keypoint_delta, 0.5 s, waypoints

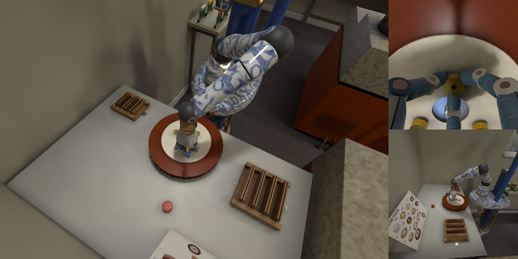R 24 726 391, 0 100 0, -88 1 47, 20, tips 0 -18 146, 17 9 146, -15 10 145. Base. Camera 810, 7 82 56, 100 -8 0

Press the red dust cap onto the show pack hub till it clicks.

R500499500482501501517501499t500522488i470486480m525482482 B500500500
